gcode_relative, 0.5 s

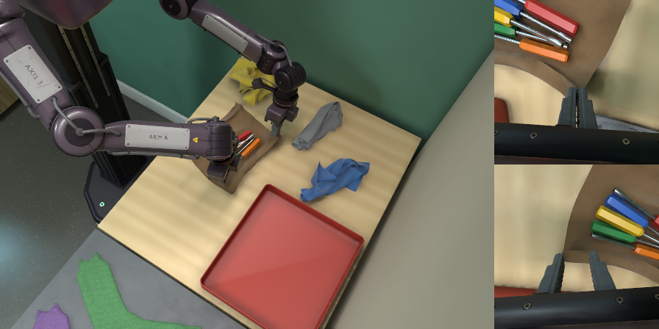R 464 -50 867, 0 8 -100, -25 97 8, 32. L 507 159 857, 0 -21 -98, 1 98 -21, 2. Base. Camera 799 -510 1957, -24 42 -88, 85 53 2

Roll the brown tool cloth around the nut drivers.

T1 G91 G1 X12.5 Y-4.9 Z-11.9 A-0.8 B1.1 C-14.3 S32.2
T2 G91 G1 X0.0 Y0.0 Z0.0 A0.0 B0.0 C0.0 S0.0
